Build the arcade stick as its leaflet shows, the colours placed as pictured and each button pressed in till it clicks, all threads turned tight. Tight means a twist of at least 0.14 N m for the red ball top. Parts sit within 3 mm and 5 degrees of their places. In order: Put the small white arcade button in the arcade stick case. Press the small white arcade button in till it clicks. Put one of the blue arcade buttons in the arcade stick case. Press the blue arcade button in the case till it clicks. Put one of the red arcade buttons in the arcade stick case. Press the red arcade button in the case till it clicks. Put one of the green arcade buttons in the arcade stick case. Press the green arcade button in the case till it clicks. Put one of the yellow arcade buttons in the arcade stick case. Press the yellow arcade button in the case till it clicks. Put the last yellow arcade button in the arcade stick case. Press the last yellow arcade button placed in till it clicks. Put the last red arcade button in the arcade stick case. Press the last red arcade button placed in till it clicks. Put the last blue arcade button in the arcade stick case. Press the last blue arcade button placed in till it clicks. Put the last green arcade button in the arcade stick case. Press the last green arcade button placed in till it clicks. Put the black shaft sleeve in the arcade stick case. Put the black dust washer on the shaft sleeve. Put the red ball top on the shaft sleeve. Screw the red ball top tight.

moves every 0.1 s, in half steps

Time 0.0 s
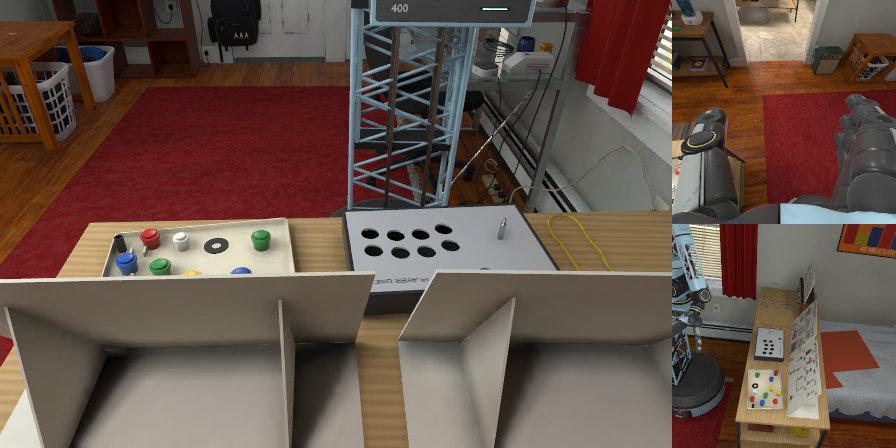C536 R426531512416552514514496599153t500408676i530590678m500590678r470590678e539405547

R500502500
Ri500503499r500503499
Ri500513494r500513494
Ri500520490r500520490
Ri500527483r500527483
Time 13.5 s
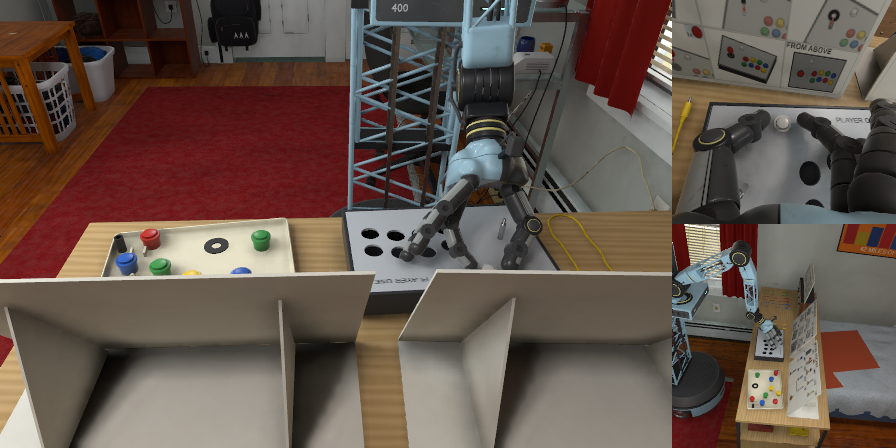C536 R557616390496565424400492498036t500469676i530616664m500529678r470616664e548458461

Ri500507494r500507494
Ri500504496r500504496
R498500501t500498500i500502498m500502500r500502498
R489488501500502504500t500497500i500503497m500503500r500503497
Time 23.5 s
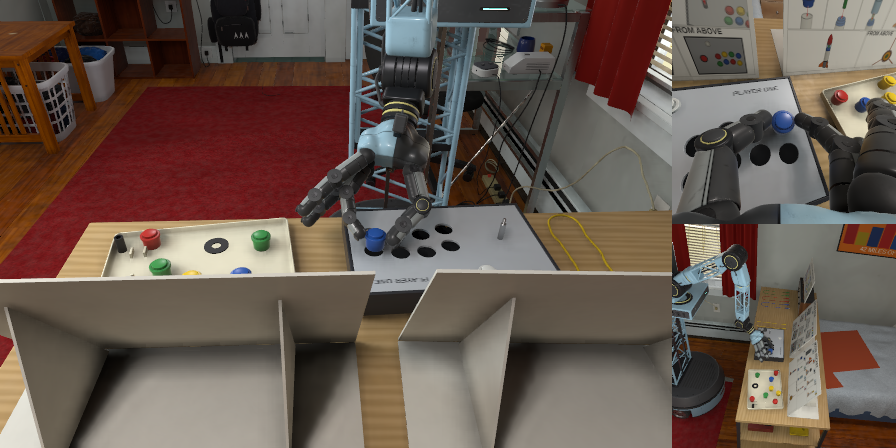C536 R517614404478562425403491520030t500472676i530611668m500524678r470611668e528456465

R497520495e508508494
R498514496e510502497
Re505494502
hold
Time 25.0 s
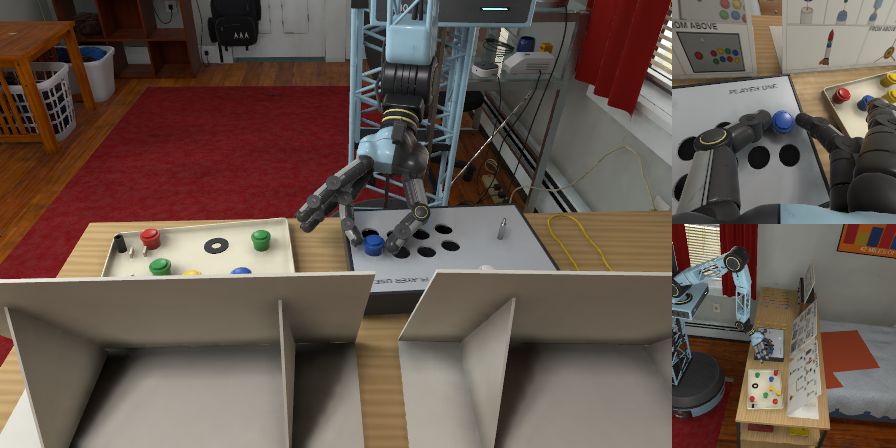C536 R517616403477562425403491522033t500470676i530611668m500526678r470611668e530459463

R500502500500502500500t500495500i500501499m500505500r500501499
R500502500i500507495m500506500r500507495
Ri500510492r500510492
Ri500510492r500510492
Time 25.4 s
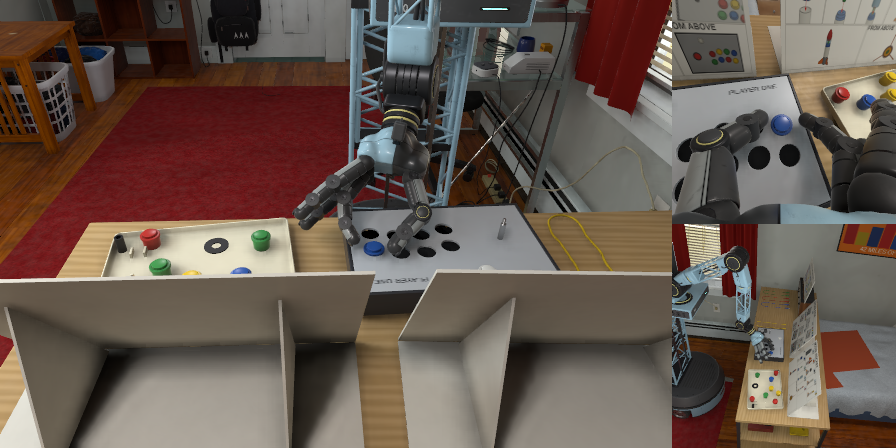C536 R517616403477562425403491522042t500466676i530617663m500531678r470616664e530459463

Ri500507494r500507494
Rr500505496
R498500501501500502500i500503498
R491488504502500504500
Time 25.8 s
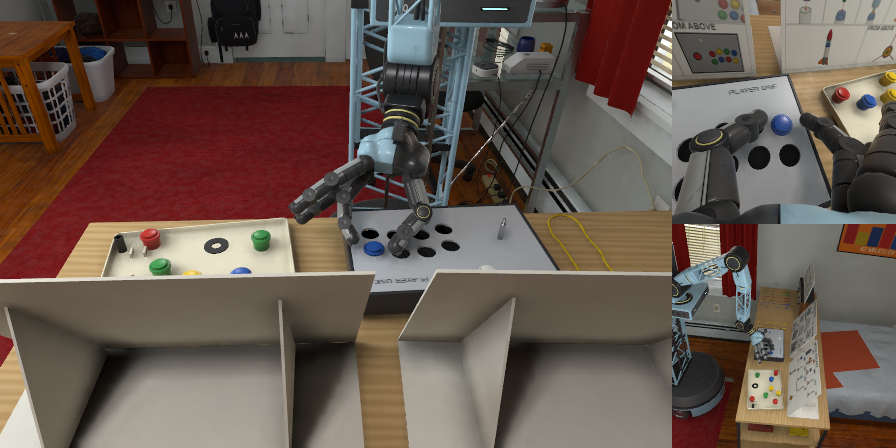C536 R516616403477562425403490522043t500466676i530624657m500532678r470624657e530459463

R480478510503500505500
R464482518501502506500
R456494520501502506500
R467508514
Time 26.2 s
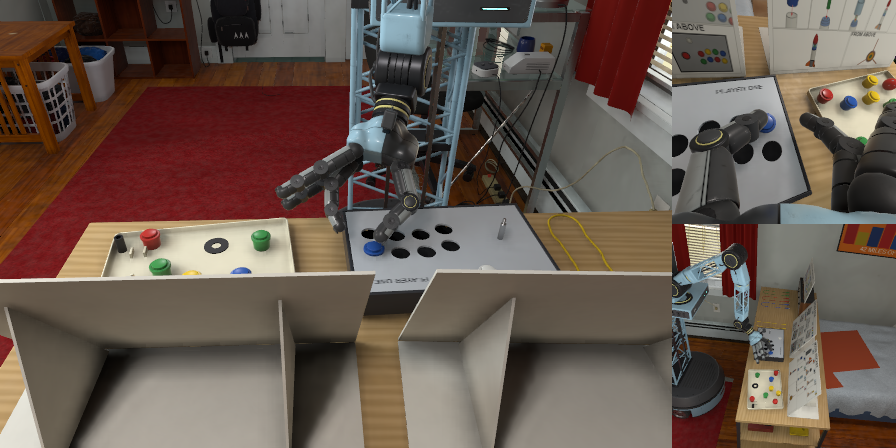C536 R510613406473562426404486523043t500465676i530625657m500532678r470625657e529455466

R486514507
R496520502
R500522500
R498520501
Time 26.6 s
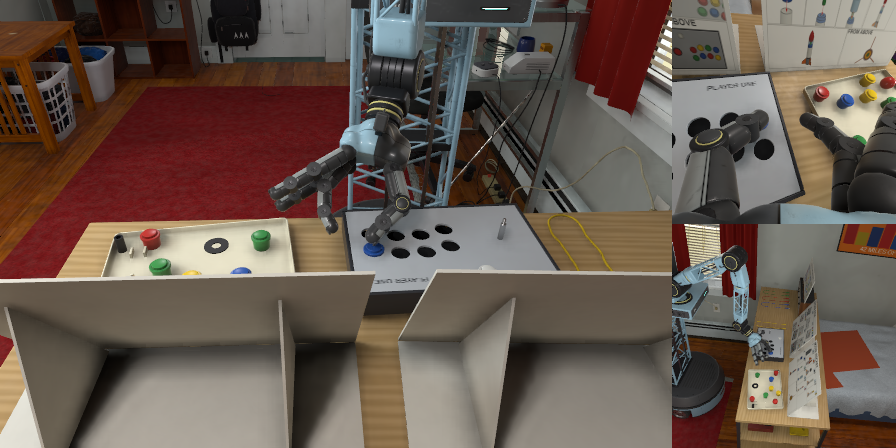C536 R509614407474561426404487523042t500467675i530625657m500532678r470625657e527457465

hold
hold
R496498502t500498501
R490480503t500497501
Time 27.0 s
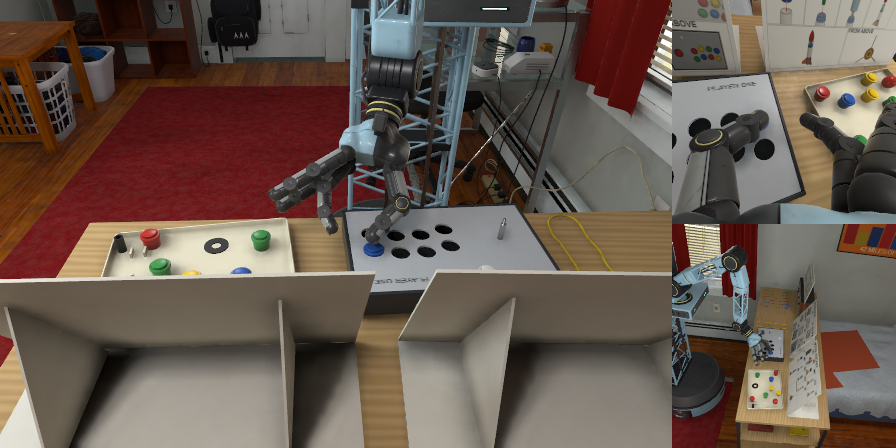C536 R508614407474562426404487523043t500466676i530625657m500532678r470625657e526457465

R469464505504502503500
R445460510503506501500t500499500
R421464513502508499500t500501500
R407470515499510498500t500501500
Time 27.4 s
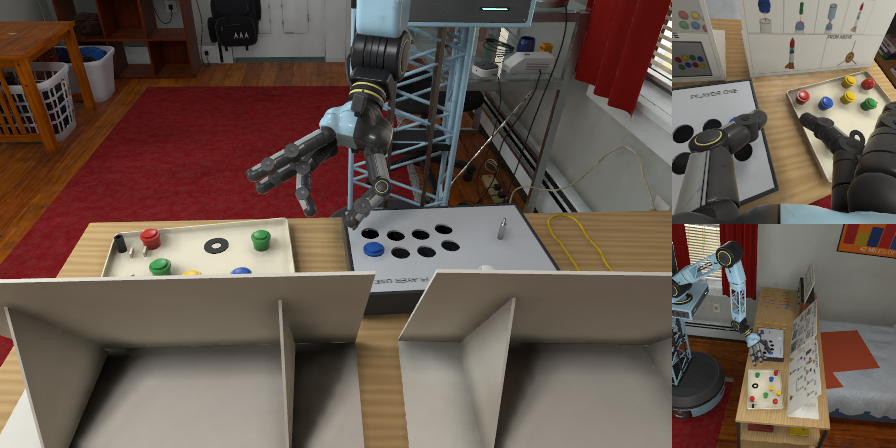C536 R498606409471563428404486526044t500465676i530625657m500532678r470625657e522449472

R399476517499512498500
R397484518501512497500
R396490516501510497500e456484533
R396496516501508497500e454490530
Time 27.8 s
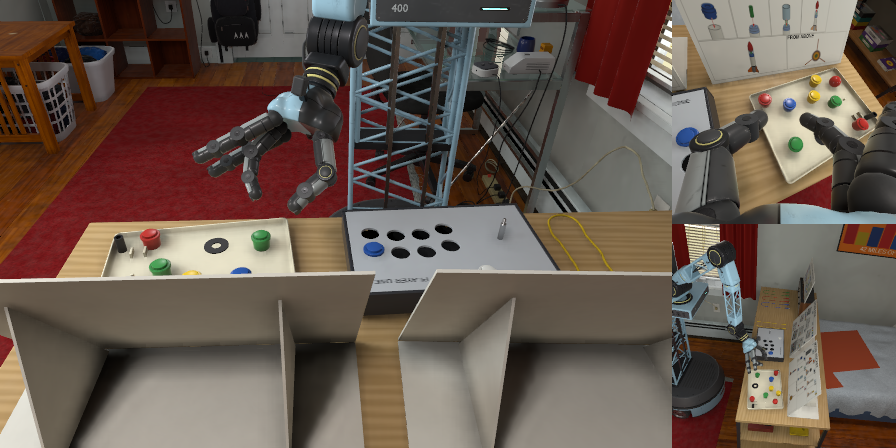C536 R476602412467563430407488534043t500466676i530625657m500532678r470625657e511446479

R396502516502510499500e452498529
R396506516500510500500e449502528
R397514518499510498500e448510522
R399522517501512497500
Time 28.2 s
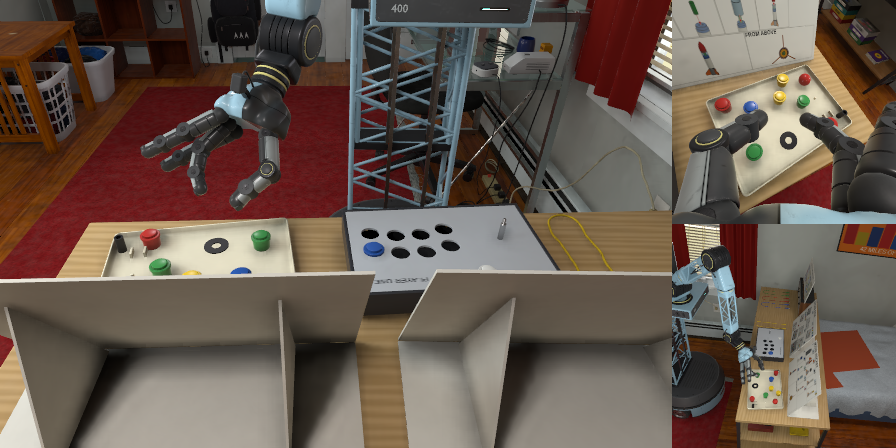C536 R454603416463564433409489540043t500466676i530625657m500532678r470625657e500448484

R401534516501512497500
R405544516499510498500
R410552516499510498500
R418554514501510497500
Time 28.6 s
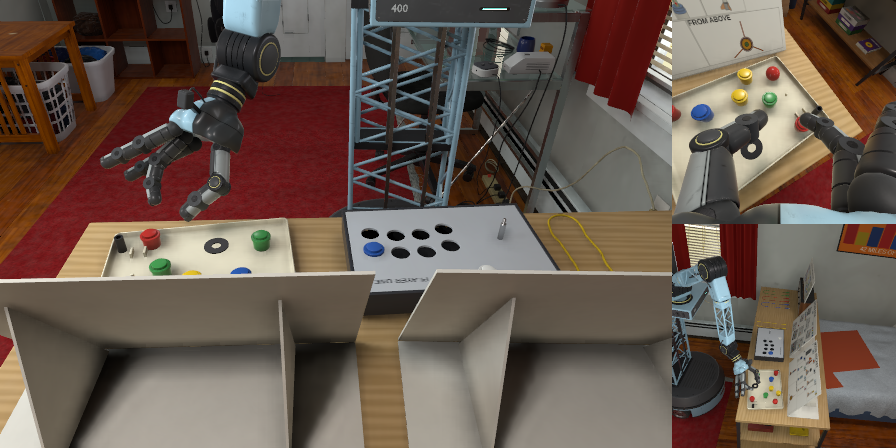C536 R434611419459565436412491547043t500466676i530625657m500532678r470625657e487457485

R434548511502510499500
R453536508500506500500
R476520505
R492508502500502500500
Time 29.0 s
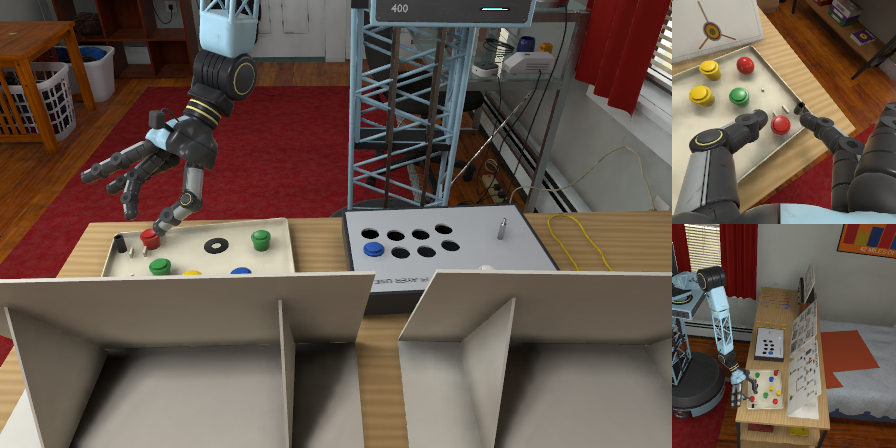C536 R423619421457565438414492551043t500466676i530625657m500532678r470625657e480464485

hold
hold
hold
hold
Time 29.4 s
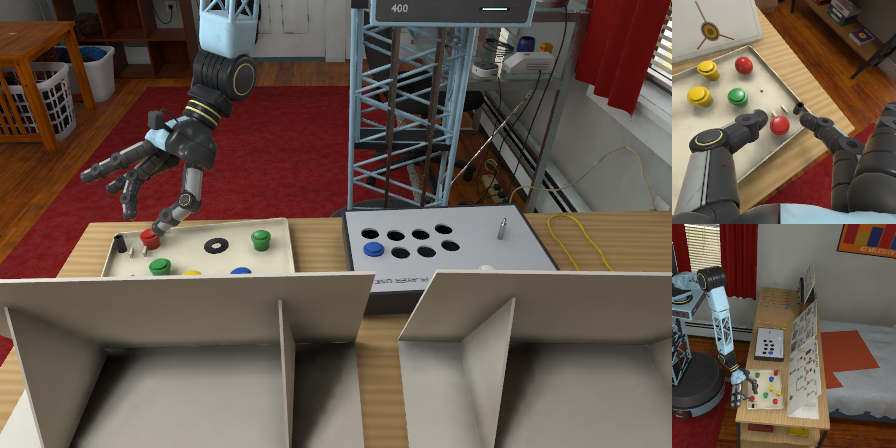C536 R423619421456566438415492552043t500466676i530625657m500532678r470625657e480464484

hold
R502518499
R502532499
R501540497e498524483
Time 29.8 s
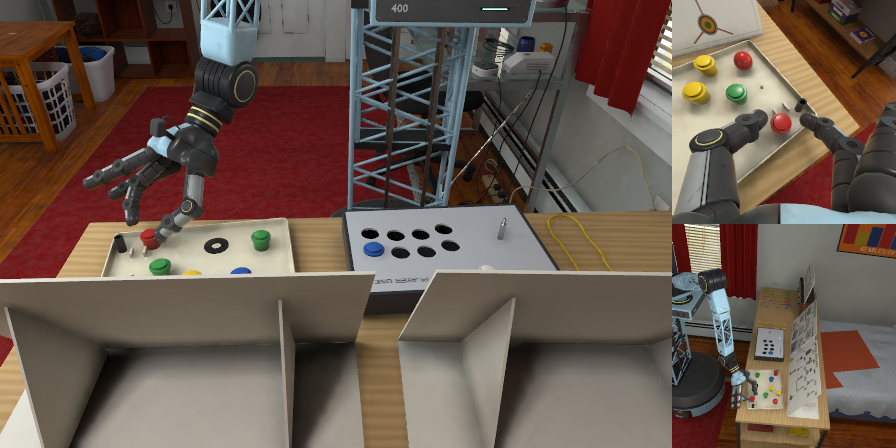C536 R423623420456566439415491552043t500466676i530625657m500532678r470625657e479467483

R502534499
R502520499
R500508500
hold
hold
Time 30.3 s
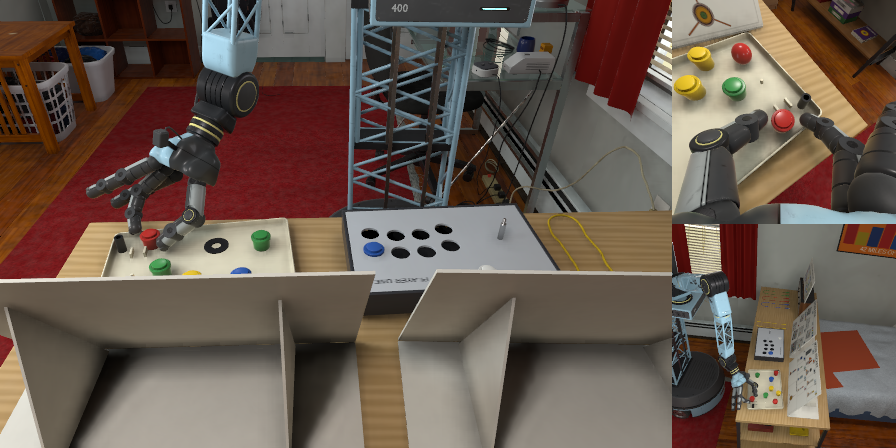C536 R423626420456565438415491552043t500466676i530625657m500532678r470625657e479471481

Rt500502500m500498500
Rt500506500m500494500
R500502500500502500500t500509500m500491500
Rt500511500m500489500
Rt500505500m500498500
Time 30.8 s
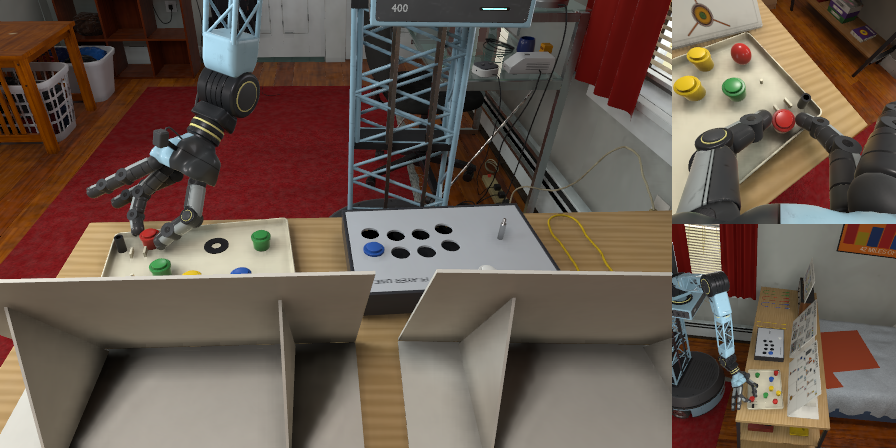C536 R423626420456566439415492552030t500473676i530625657m500526679r470625657e479471480

R500498500500502500500t500502499i500498502m500495498r500497503
R500482500i500495504r500493506
R503462501t500504499i500494505m500491498r500493506
R515450499500498500500t500505499
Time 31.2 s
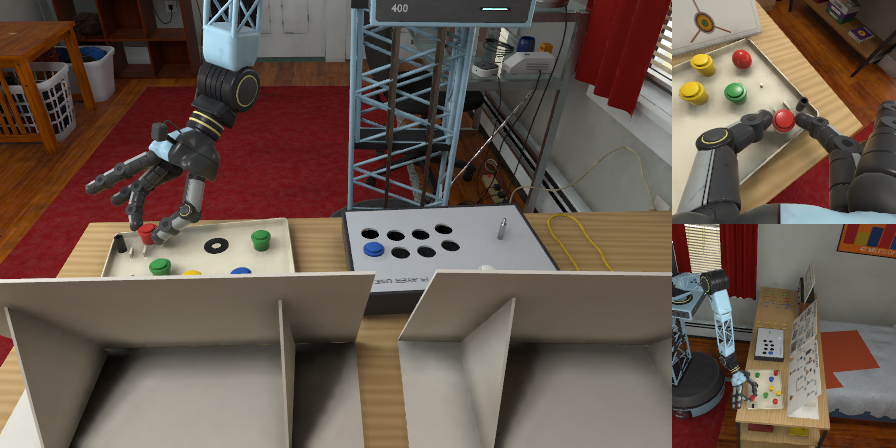C536 R424622420455565439416492553029t500472676i530620661m500525678r470619662e480467482

R535452498500494500500i500494504r500495503
R563456493500492500500
R588460492500488500500i500494504m500493498r500495503
R602462489500486500500e558446504
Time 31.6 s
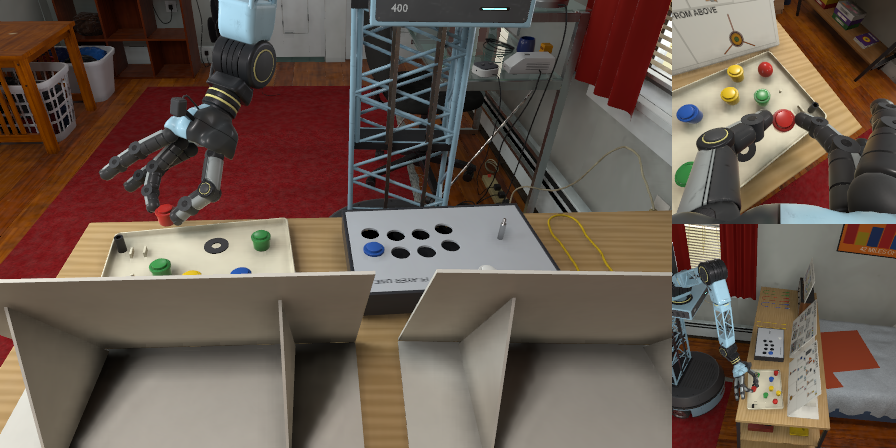C536 R436612419459565437413491548029t500473676i530614665m500525679r470614665e487457484

R604468488500484500500i500497502r500497502e557450503
R606474487500484500500
R606478489500486500500
R608486488500486500500
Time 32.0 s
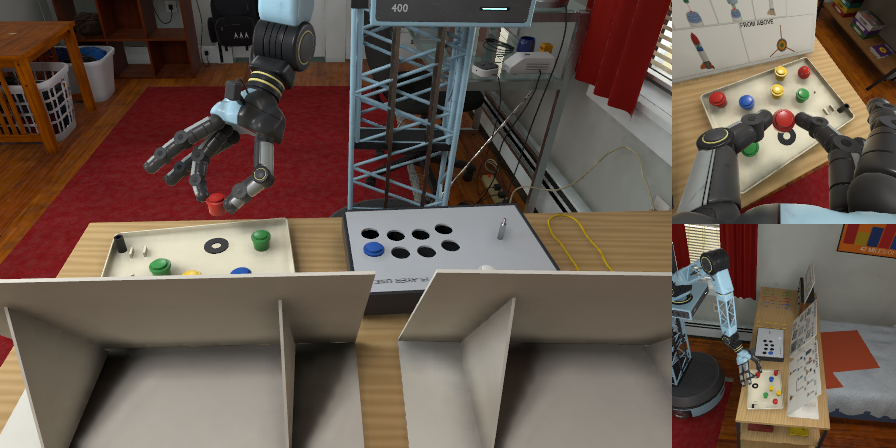C536 R458606417465565433408491538029t500473676i530611667m500525679r470611667e499449483

R608490488500486500500
R608494488499488498500
R608496488499488498500e557480489
R610502487500488500500
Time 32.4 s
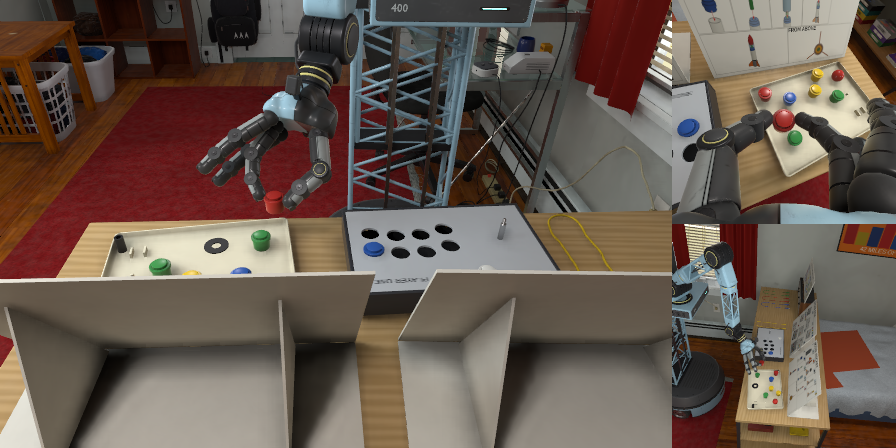C536 R481603415472565429405491530029t500473676i530611667m500525679r470611667e510445481

R610506487500488500500
R608506488500486500500
R608508488502486499500
R610510487500486500500
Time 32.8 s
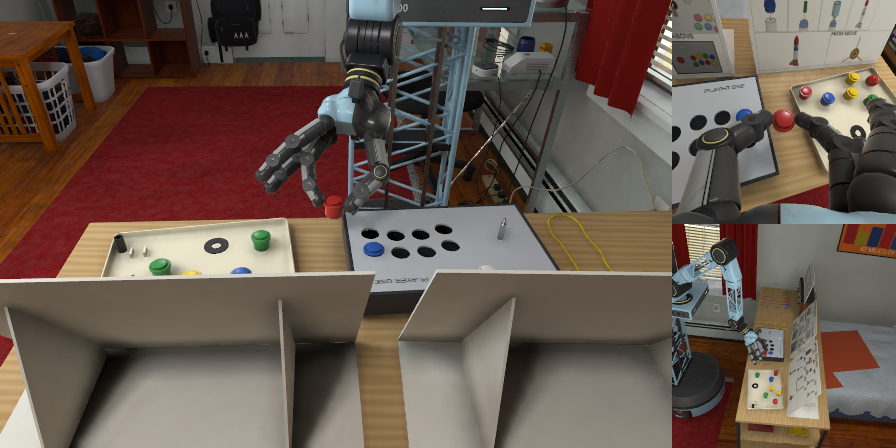C536 R505604412479565427403491521029t500473676i530611667m500525679r470611667e521445476

R608514488500486500500e558502482
R608518488499486498500e558506482
R608520488499486498500
R606522489500486500500
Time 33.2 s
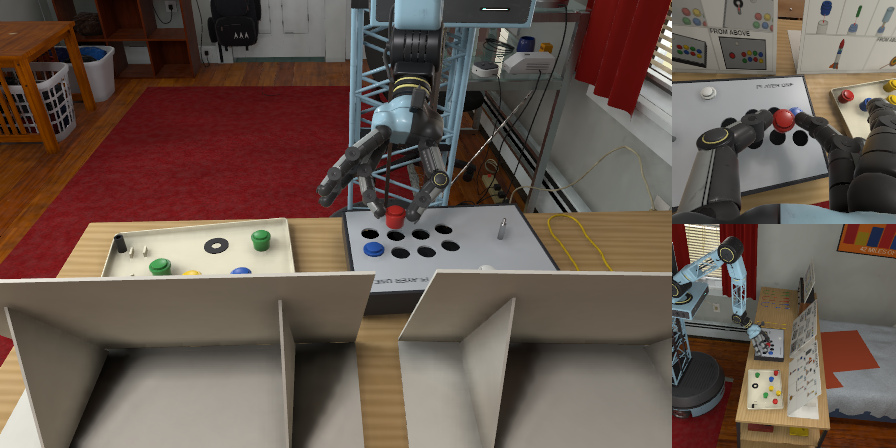C536 R528607410486565425401492511029t500473676i530611667m500525679r470611667e533448471

R602524489500486500500
R585522491500488500500
R562518494500492500500
R532510497
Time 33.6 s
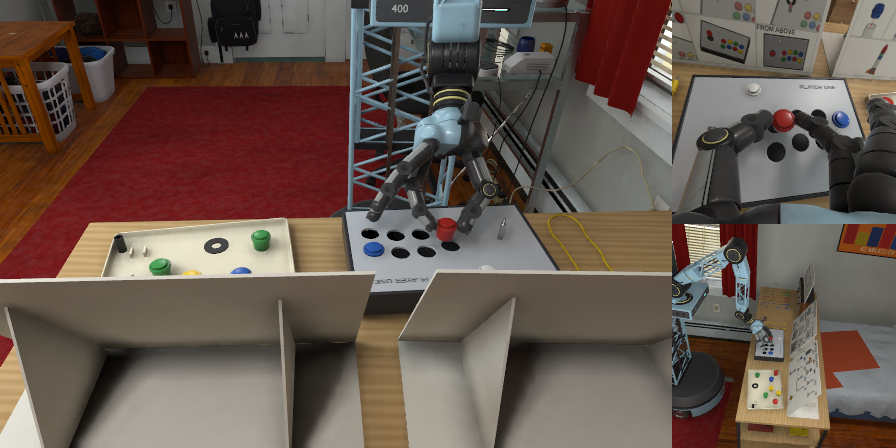C536 R546611408492565425400491503029t500473676i530611667m500525679r470611667e542452466

hold
R500502500
hold
hold
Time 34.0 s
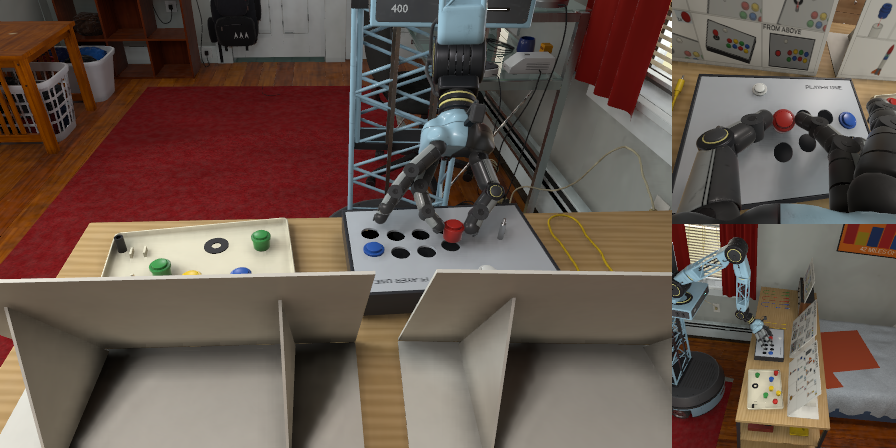C536 R547612408492565425400491502029t500473676i530611667m500525679r470611667e542452466

hold
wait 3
R500504500
R500508500
R499512498
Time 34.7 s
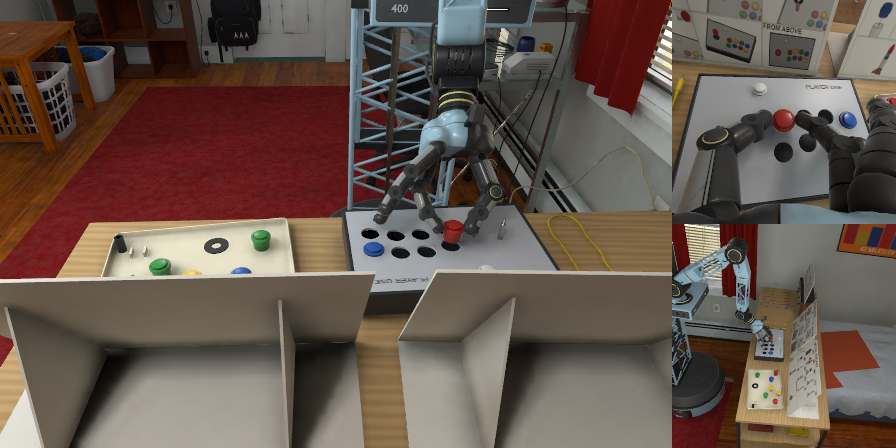C536 R547612408492565425400491502029t500473676i530611667m500525679r470611667e542453466

R498516496
R498518496
R498520496
R499514498
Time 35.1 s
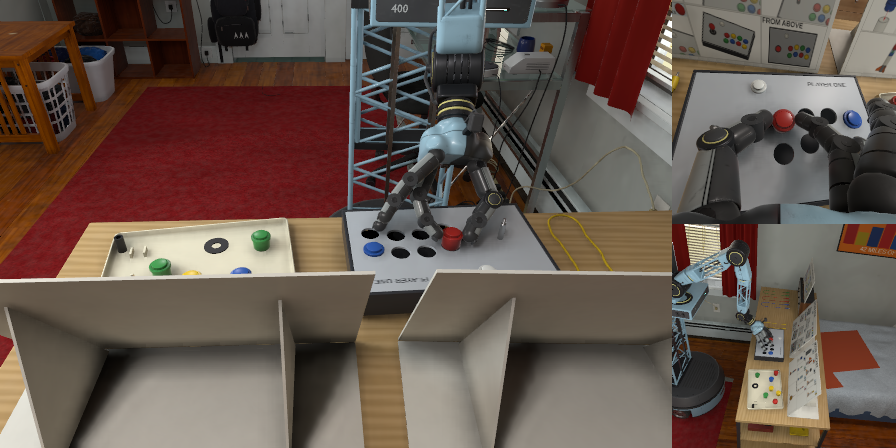C536 R547615407492565425400491502029t500473676i530611667m500525679r470611667e542456463

hold
hold
hold
hold
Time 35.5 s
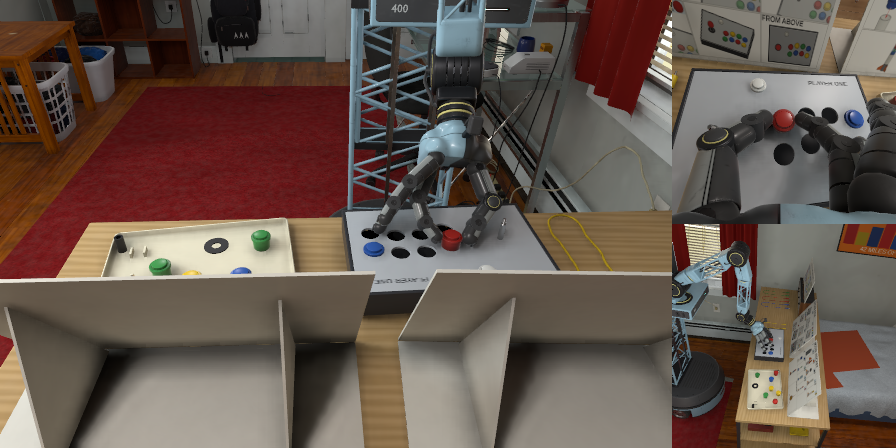C536 R547616407492565425400491502029t500473676i530611667m500525679r470611667e542457463

hold
hold
Rt500502499m500496499
Rt500499500m500499500
Rm500501500
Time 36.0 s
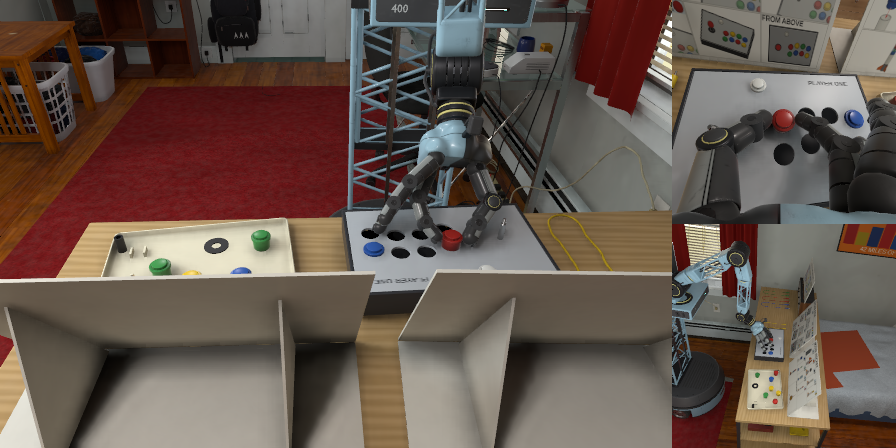C536 R547616407492565425400491502031t500472676i530611667m500525679r470611667e542457463

R500502500500502500500
Rt500499500m500501500
R500502500500502500500m500501500
R499502498500502500500t500495500i500501499m500505500r500501499
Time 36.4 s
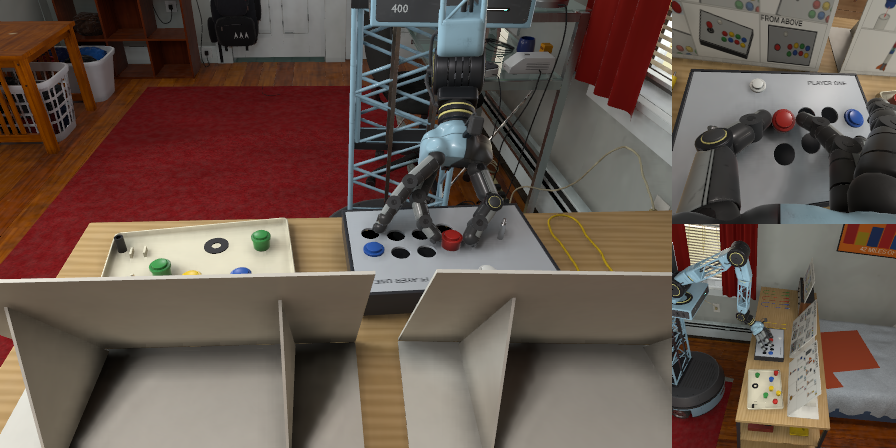C536 R547616407491565425400491504033t500471676i530611667m500527679r470611667e542457463

Rt500494499i500507495m500507499r500507495
R500502500i500510493m500505499r500509493
Ri500509494m500502499r500508494
Rt500499500i500507495r500506496
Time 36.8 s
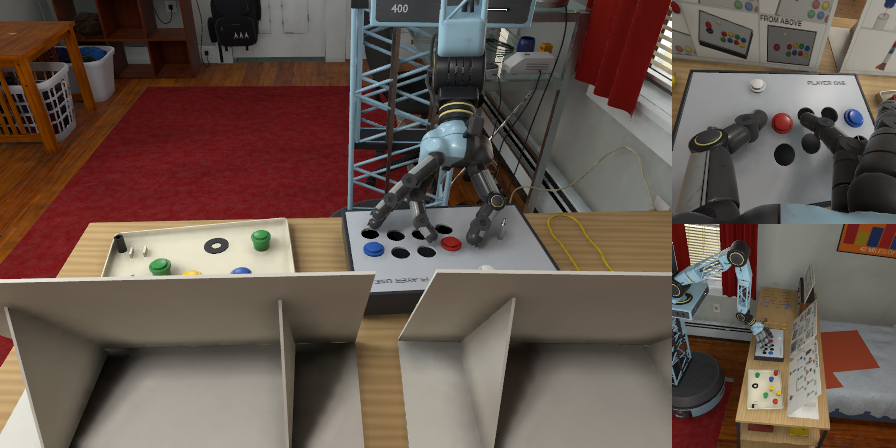C536 R547616407491565425400491504044t500465676i530622660m500532678r470620661e543457463

Rr500504497
R498500501i500502498r500504497
R488488504499500503500
R478478505501500506500i500502498
R462482508502500508500i500503497
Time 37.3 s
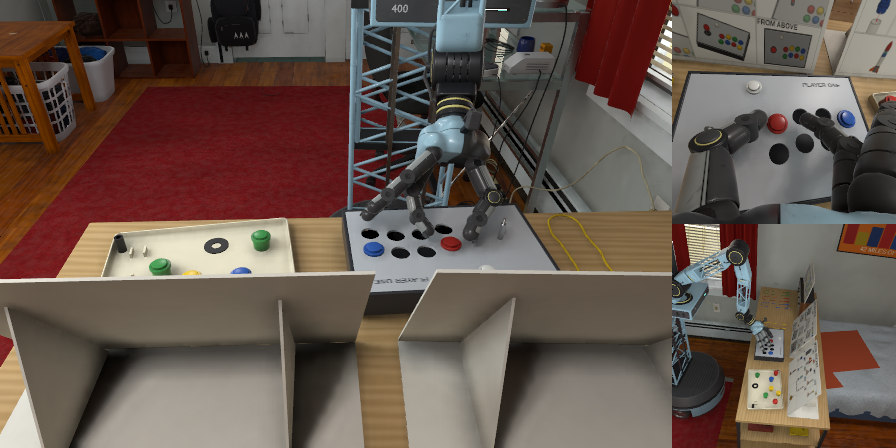C536 R545613407490565425401489504044t500465676i530622659m500532678r470625657e542454465

R455494509502502508500
R465508506500502504500e496496502
R484516504
R498520501
